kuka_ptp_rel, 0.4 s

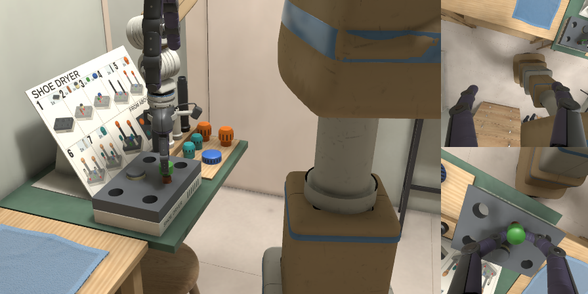R joints 67 24 -106 80 -61 -17 47, 357 -220 116, 0 0 -100, -14 99 0, 24, tips 0 -18 144, 0 22 146. L joints 128 36 -90 134 -84 37 -80, 266 223 502, 0 0 -100, 0 -100 0, 126, tips 0 75 146, 0 -74 147. Torso joints 666. Base. Camera 169 769 666, 5 -89 -45, -100 -6 -1

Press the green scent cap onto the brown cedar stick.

R: PTP_REL {A1 -1.30, A2 -0.70, A3 -0.51, A4 -2.54, A5 1.70, A6 0.15, A7 -1.76}
R: GRIP(9.3)
